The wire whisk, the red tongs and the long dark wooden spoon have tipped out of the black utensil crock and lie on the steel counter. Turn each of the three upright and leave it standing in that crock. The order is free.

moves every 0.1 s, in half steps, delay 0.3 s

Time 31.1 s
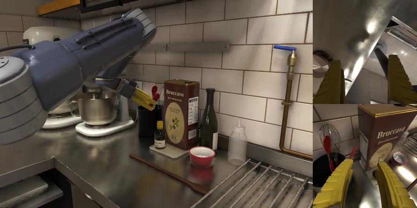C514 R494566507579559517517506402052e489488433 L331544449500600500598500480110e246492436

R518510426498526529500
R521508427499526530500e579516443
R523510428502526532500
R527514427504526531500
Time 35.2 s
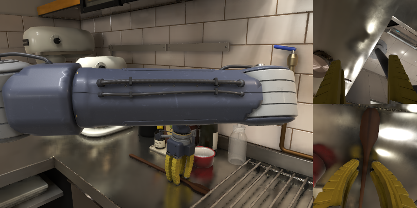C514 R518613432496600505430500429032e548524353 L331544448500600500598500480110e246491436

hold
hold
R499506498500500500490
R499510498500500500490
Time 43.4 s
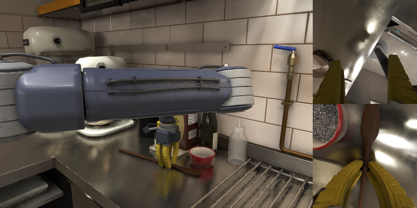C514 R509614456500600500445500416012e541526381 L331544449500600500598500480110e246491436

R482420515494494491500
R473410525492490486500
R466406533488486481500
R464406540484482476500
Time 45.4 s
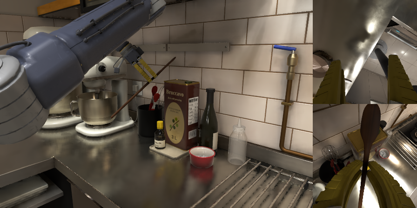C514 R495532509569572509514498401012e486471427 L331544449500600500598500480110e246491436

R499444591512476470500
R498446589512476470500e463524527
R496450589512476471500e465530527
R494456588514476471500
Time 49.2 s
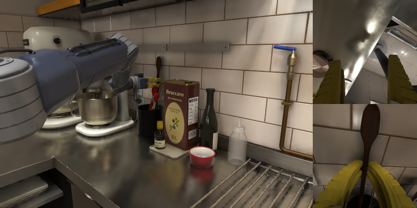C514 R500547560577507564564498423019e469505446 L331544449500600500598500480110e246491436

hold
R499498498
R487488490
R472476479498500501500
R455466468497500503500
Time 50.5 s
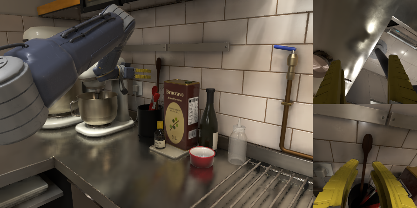C514 R484534548576512564564498423035e468483441 L331544449500600500598500480110e246491436

hold
hold
hold
hold
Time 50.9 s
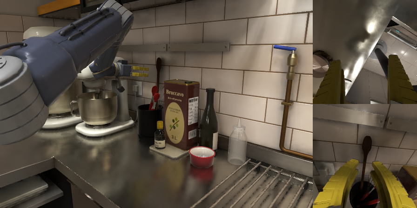C514 R482532546576514563564498423035e467481440 L331544449500600500598500480110e246491436

hold
hold
hold
hold
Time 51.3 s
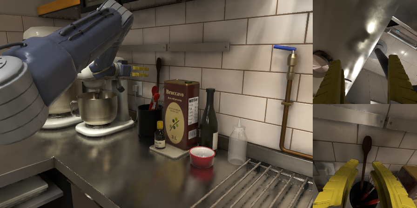C514 R482532546576514563564498423035e467481440 L331544449500600500598500480110e246491436

hold
hold
hold
hold
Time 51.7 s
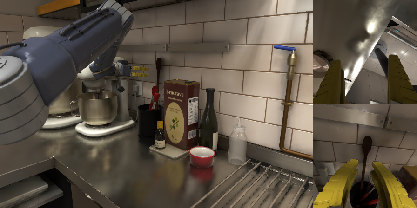C514 R482532546576514563564498423035e467481440 L331544449500600500598500480110e246491436

done
